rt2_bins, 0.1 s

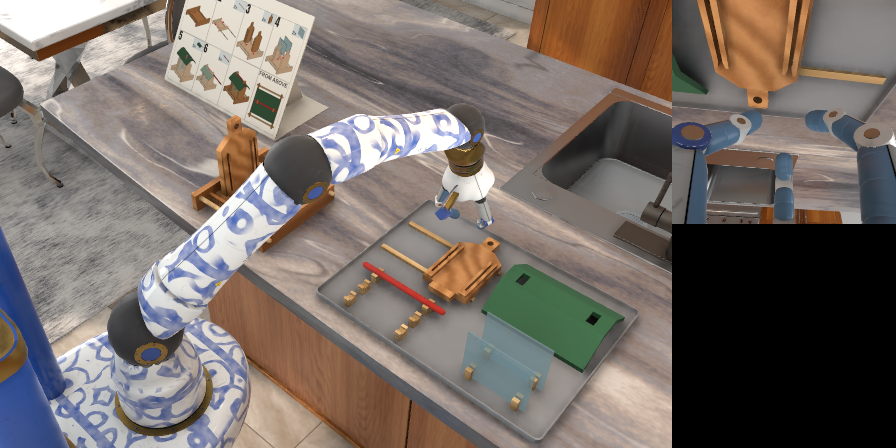R 678 -176 1021, 32 0 -95, 38 92 13, 45, tips 0 -31 147, 27 15 146, -26 15 146. Base. Camera -276 -690 1941, 55 50 -67, 67 -74 0

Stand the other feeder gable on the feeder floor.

0 131 121 126 128 127 122 175 128 128 128 128 128 128 128 128 128 128 128 128
